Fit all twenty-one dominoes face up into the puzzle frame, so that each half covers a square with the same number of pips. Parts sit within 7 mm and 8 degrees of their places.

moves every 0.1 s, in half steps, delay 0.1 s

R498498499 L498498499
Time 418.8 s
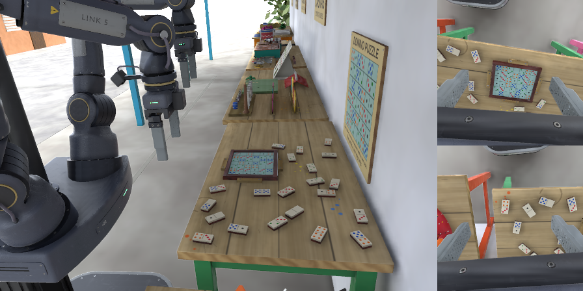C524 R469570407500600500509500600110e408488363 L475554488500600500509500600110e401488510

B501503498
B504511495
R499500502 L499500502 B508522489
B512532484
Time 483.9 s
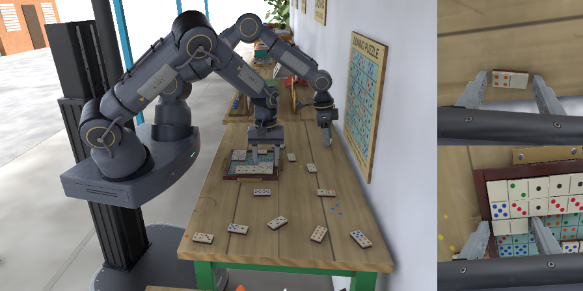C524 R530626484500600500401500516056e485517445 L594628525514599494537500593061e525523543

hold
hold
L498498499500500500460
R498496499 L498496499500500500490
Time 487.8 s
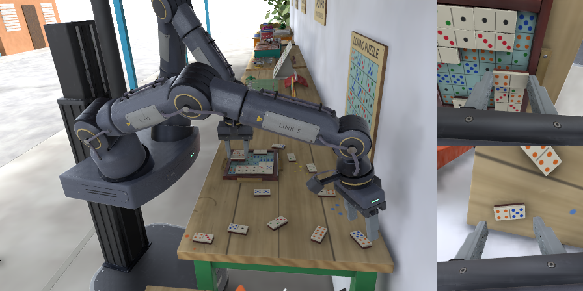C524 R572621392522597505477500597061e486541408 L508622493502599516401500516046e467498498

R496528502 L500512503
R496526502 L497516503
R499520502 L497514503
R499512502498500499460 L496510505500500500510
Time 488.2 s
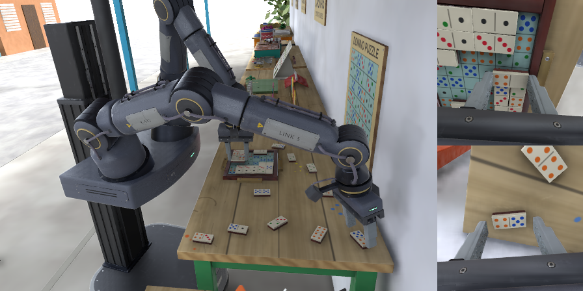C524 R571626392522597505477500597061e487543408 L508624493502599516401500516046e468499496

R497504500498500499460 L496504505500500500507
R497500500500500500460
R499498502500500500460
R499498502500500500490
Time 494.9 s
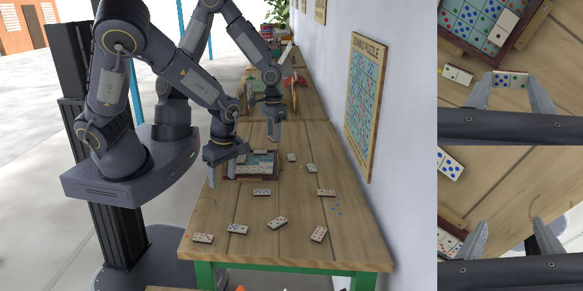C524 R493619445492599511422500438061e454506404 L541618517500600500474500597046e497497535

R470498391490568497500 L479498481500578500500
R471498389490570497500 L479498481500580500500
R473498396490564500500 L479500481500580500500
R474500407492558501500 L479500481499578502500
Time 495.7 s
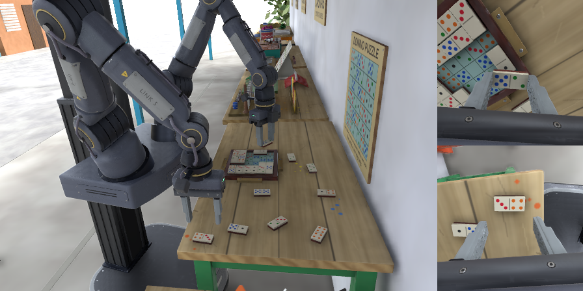C524 R482620403500600501403500524061e434500402 L532618507500600500584500554046e499497541

R498504490497506500500 L481506482500574500500
L481510485500566500500
L484514487497556500500
L488514490497544500500
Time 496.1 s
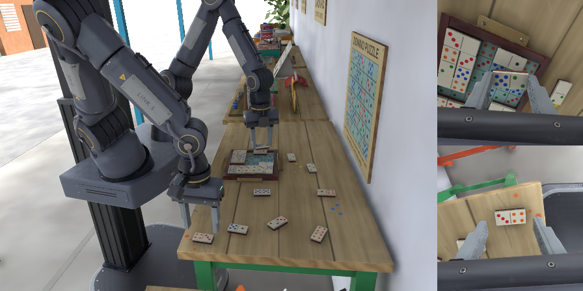C524 R482621400500600500404500529061e435500402 L529619503500600500600500503046e501499542

L492512494500528500500
L495508496500516500500
L497504497500508500500
L497500500
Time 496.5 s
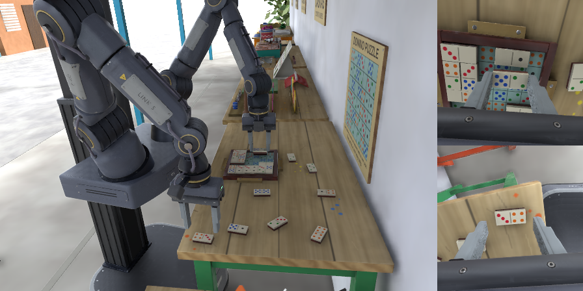C524 R482621400500600500404500529061e435500402 L527622502500600500599500484046e503500541

hold
hold
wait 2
L500498503
hold
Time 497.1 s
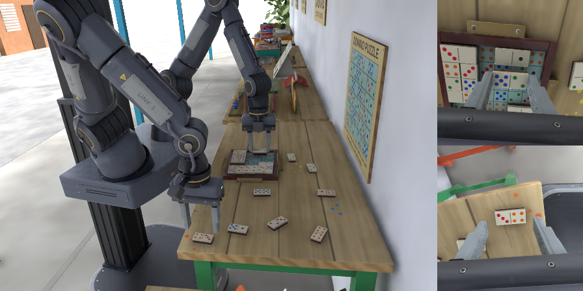C524 R482621400500600500404500529061e435500402 L527622502500600500599500484046e503500541

L499500502
hold
hold
R497510500 L499502502
R497522500 L499506502
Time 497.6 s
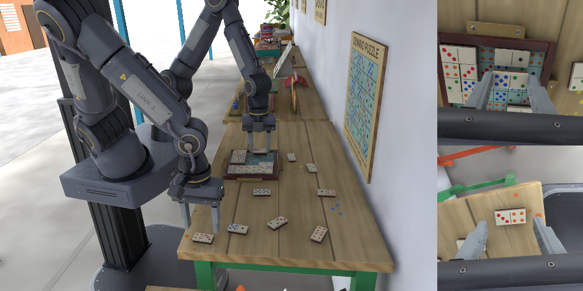C524 R482621400500600500404500529061e435500402 L527622502500600500599500484046e503500541

R499528502 L499514502
R499526502 L499518502
R499520502 L499516502
R497512500500500500460 L499510504500500500510
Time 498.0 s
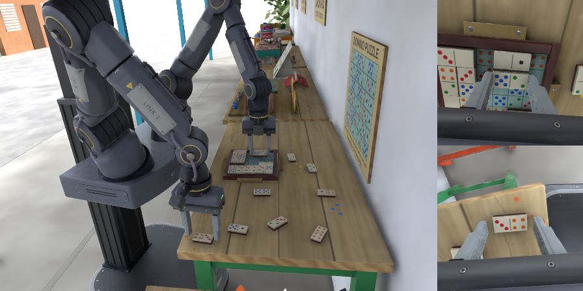C524 R482627400500600500404500529061e439502400 L527625502500600500599500484046e505501540

R499504502500500500460 L499504504500500500507
R499500502500500500460
hold
R500498500500500500460
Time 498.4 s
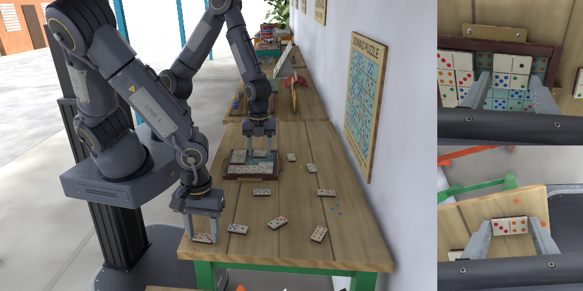C524 R482628400500600500404500529047e440503399 L527626503500600500599500484053e506502539

R500498500500500500490
R499496502500500500490
R499486502500500500490 L500490500
R499474504 L499478502
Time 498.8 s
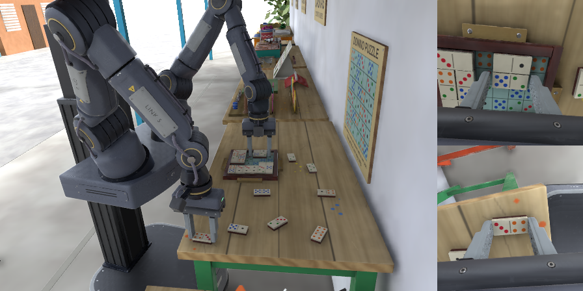C524 R482627400500600500404499529046e439503400 L527626503499600500599501484053e505502540

R503464513500504497500 L497468510
R506462528500510500500 L497460520500500500517
R519464553500520500500 L496448537
R529470579500530500500 L495438555
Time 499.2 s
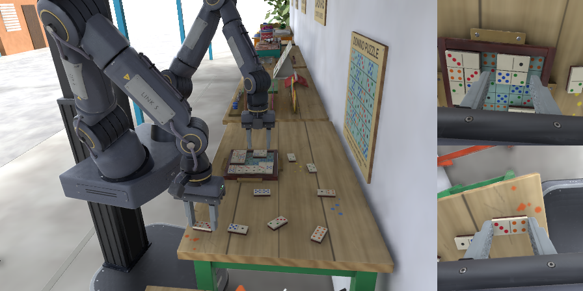C524 R484620406500600500407500536046e437499404 L527617507500600500599500484053e499497547

R533482599500538500500 L493432569
R536494611500544500500 L493432576
R540498617500546500500 L492432581
R539498614500544500500 L492434581
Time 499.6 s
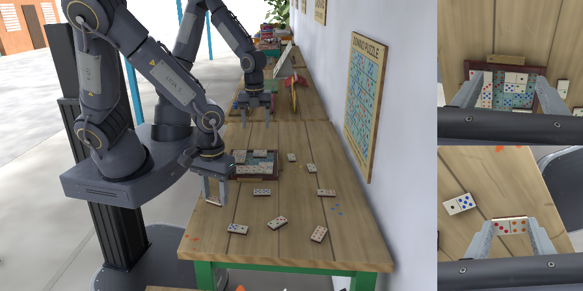C524 R491618426500600499420500560046e444497411 L526604521500600500599500484070e487492558

R538498613501544498500 L491432578501500498500
R538500618501546498500 L492430581
R538500615501546498500 L490432579
R539500614500546500500 L491432578
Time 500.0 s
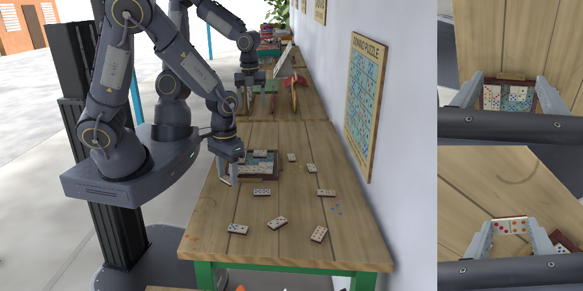C524 R500618451500600499444501583046e457498424 L524590538501600500599499484070e468489568

R539498614500546500500 L492434571
R539498614501546498500 L493432566
R539498614501546498500 L493432556
R538500613503546500500 L495432542
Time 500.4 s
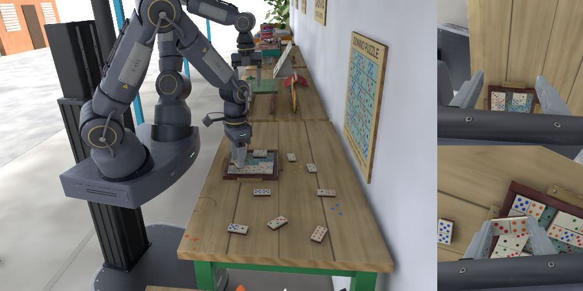C524 R508618476500600499475501597046e467500442 L523575553501600500599499484070e453489572

R537506607501542498500 L496438527
R532512595501538498500e528532571 L497450516
R525514577500532500500 L498470506
R519512559501524498500 L497488500
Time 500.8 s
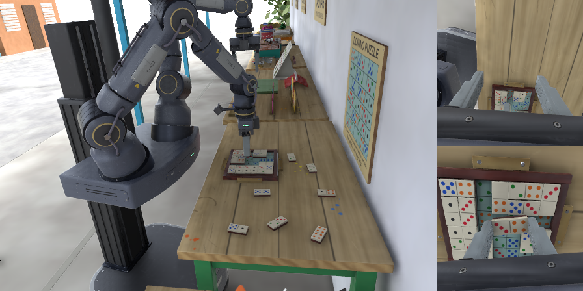C524 R517620500500600499508501600046e475508463 L523563559500600500599500484070e447489573

R513510541501516498500
R508508525501510498500
R502504510
hold
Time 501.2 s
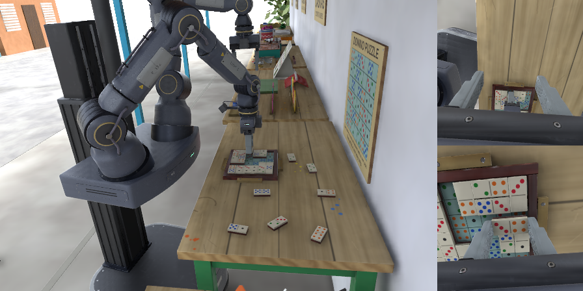C524 R519622507500600500516500599046e476510468 L522563559500600500599500484070e446489573

R498498499
R498498499500500500500
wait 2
L497500497
L498500496
hold
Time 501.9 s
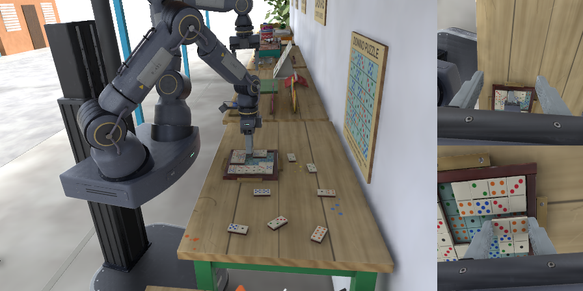C524 R519622507500600500516500599046e476510468 L522563559500600500599500484070e447489573

hold
hold
R497502500
R497506500
R497512500
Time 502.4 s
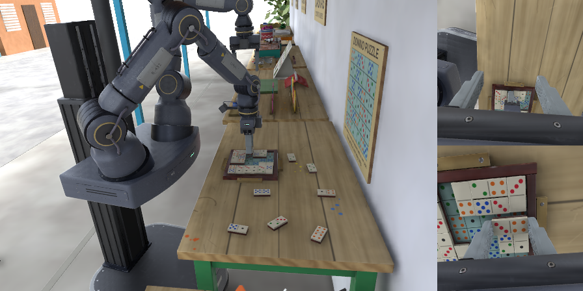C524 R519622507500600500516500599046e476511468 L523563558500600500599500484070e447489573

R498516499
R497514500
R499510502500500500510
R499504502500500500507
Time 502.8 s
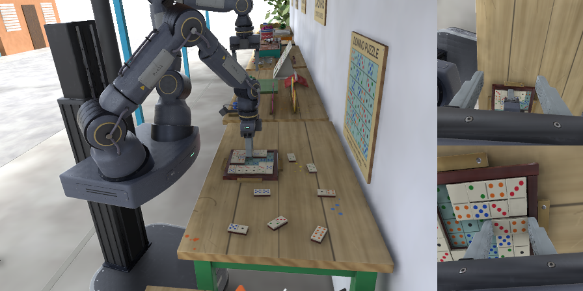C524 R519626507500600500516500599046e477513469 L523563558500600500599500484070e447489573

hold
hold
R497496500
R497488500
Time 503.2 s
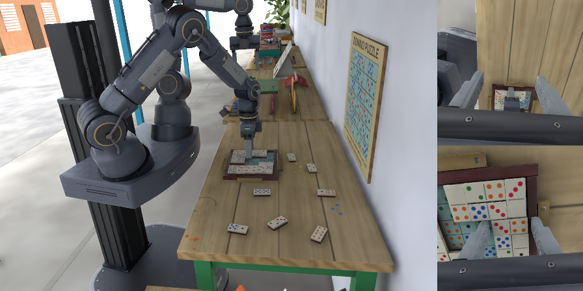C524 R519626507500600500516500599053e478513470 L523563558500600500599500484070e447489573

R500478497
R506470489500506500500
R514466476500516500508
R531474455500530500500
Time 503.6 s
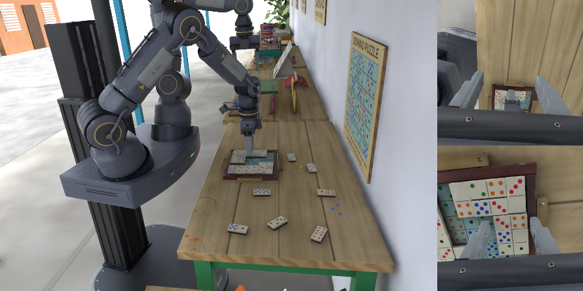C524 R520621506500600500519500598053e476510467 L523563558500600500599500484070e447489573

R544486435500544500500
R554496420500556500500
R563498409500562500500
R564498405500564500500
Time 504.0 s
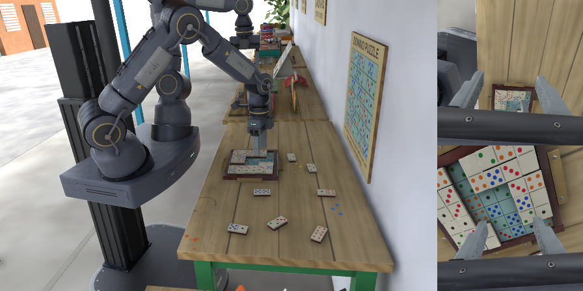C524 R529619494500600500548500588061e477510463 L523563558500600500599500484070e447489573

R566498402498566499500
R568500403498566499500
R565500406500564500500
R566498405501564498500
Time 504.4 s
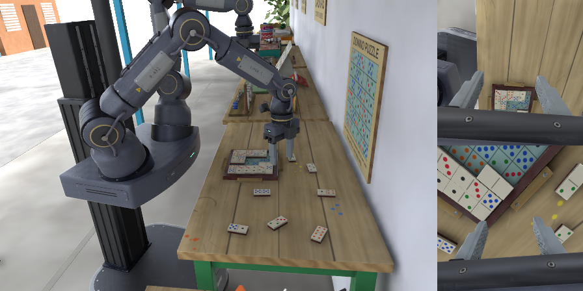C524 R545619470499600500586501550061e484516455 L523563558500600500599500484070e447489573

R568498403500566497500
R561500411498562499500
R555500419500556500500
R544504435500544500500
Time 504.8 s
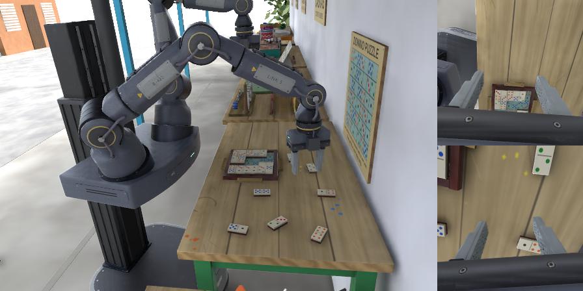C524 R558619453499600500600501510061e489523450 L523563558500600500599500484070e447489573

R534508448498534499500
R522508466498522499500
R513506477500514497500
R505504491501506498500
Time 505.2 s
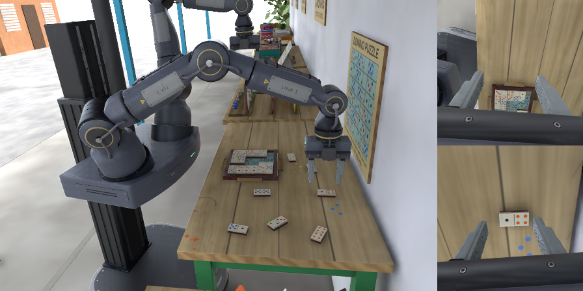C524 R566620441499600500598501483061e494532446 L523563558500600500599500484070e447489573

R501500496500502500500
hold
hold
R497510500
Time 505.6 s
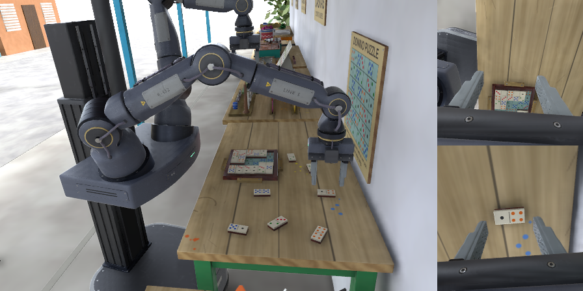C524 R567621440499600500598501480061e494534445 L523563558500600500599500484070e447489573

R497522500
R497528500
R497526500
R499520502
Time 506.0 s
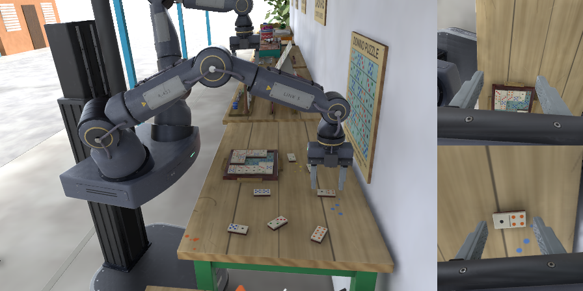C524 R567626440499600500598501480061e496536446 L523563558500600500599500484070e447489573

R500512500501500498460
R498504499501500498460
R496500499500500500460
R497498500500500500460
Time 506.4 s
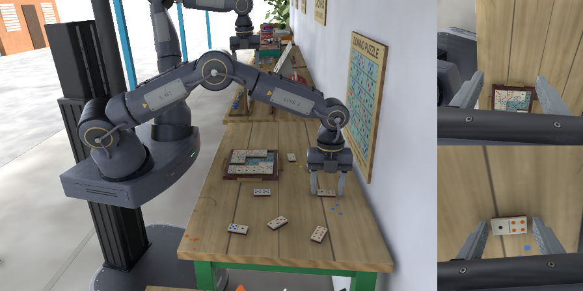C524 R567628440500600500598500480047e496537445 L523563558500600500599500484070e447489573

R498498499500500500490
R498498499500500500490
R498496499500500500490
R498486499
R497474500
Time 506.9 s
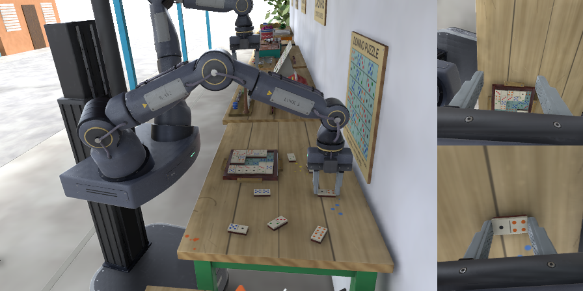C524 R567628440499600500598501480046e496537445 L523563558500600500599500484070e447489573

R493464512498492499500
R487460526498482499500
R475464547500464500500
R464470571502448501500
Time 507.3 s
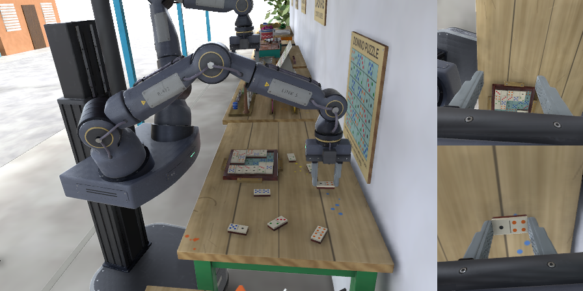C524 R566622443500600499599500486046e494532447 L523563558500600500599500484070e447489573

R454482589500436500500
R450492601500426500500
R448498607502422501500
R448498602502424501500
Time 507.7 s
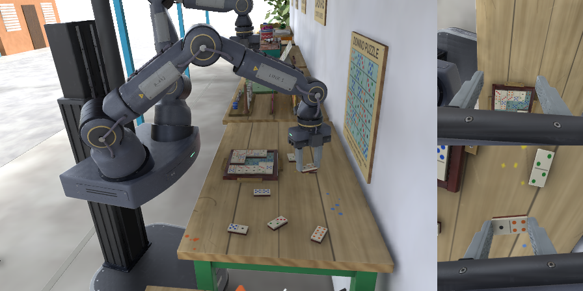C524 R557618461500600500595500533046e488522453 L523563558500600500599500484070e447489573

R448498607500422500500
R448500602500424500500
R450506601502428501500
R454510589502434501500
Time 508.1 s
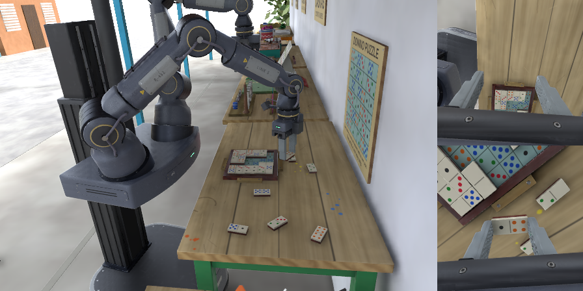C524 R546618484500600499561501579046e484518461 L523563559500600500599500484070e447489573

R464514571500446500500
R469514557501458498500
R480510538501474498500
R487506523500484500500
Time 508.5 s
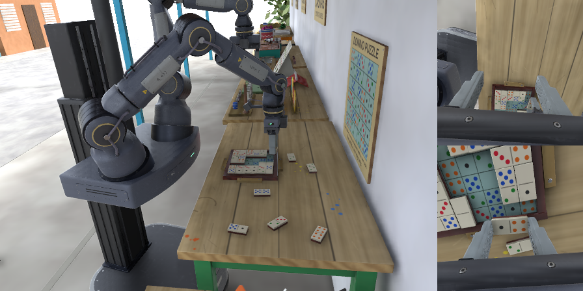C524 R538621502500600500522500598046e483518468 L523563558500600500599500484070e447489573

R492504509502492501500
hold
hold
hold
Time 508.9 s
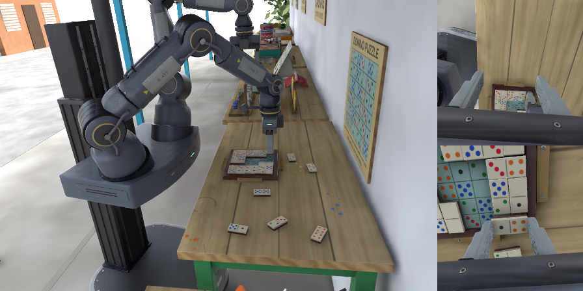C524 R537622504500600500516500599046e483519468 L523563558500600500599500484070e447489573

R498502499498500499500
R498506499
R498512499
R500514500
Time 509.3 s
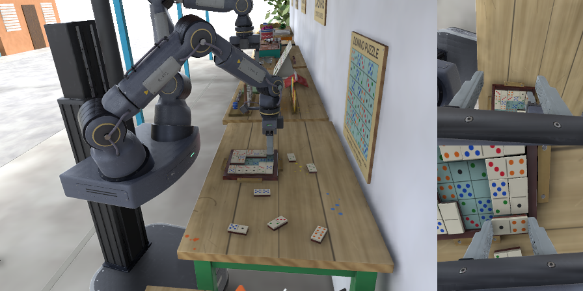C524 R537624504500600500516500599046e484520468 L523563558500600500599500484070e447489573

R499514502
R499510502500500500510
R499506502500500500507
hold
